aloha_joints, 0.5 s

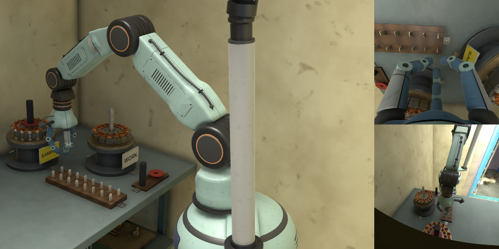R joints 30 42 81 5 52 21, 495 -294 101, 0 0 -100, 59 -81 -1, 18, tips 0 -17 146, 15 9 147, -15 8 147. Torso joints 288. Base. Camera 6 1157 806, 5 -93 -37, -99 -8 7
[0.526, 0.726, 1.416, 0.080, 0.901, 0.372, 0.13, 0.000, -0.017, 0.146, 0.015, 0.009, 0.147, -0.015, 0.008, 0.147, 0.288, 0.000, 0.000, 0.000]

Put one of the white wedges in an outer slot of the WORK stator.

[0.527, 0.744, 1.417, 0.081, 0.883, 0.419, 0.13, 0.000, -0.018, 0.147, 0.015, 0.009, 0.147, -0.015, 0.009, 0.147, 0.288, 0.000, 0.000, 0.000]
